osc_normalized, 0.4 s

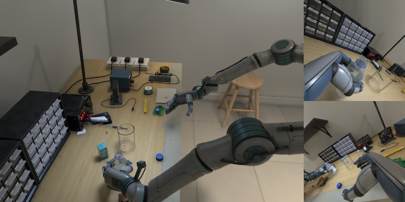R 655 44 114, -20 92 -32, 98 21 -1, 80, tips 15 0 122, 21 95 122, 3 95 123, -12 96 120, -28 94 102. L 715 383 71, 45 -81 -38, -87 -49 1, 40, tips 15 -15 122, 21 -70 123, 4 -70 123, -13 -73 119, -27 -71 108. Camera 287 832 760, 44 -70 -57, -85 -53 0

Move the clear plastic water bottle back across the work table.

[0.000, 0.000, 0.000, 0.000, 0.000, 0.000, -0.72, 0.000, 0.000, 0.000, 0.000, 0.000, 0.000, 0.000, 0.000, 0.000, 0.000, 0.000, 0.000, 0.000, 0.000, 0.000, 0.000, 0.001, -0.026, 0.000, 0.000, 0.000, 0.47, 0.000, 0.000, 0.000, 0.000, 0.000, 0.000, 0.000, 0.000, 0.000, 0.000, 0.000, 0.000, -0.005, -0.011, 0.000]
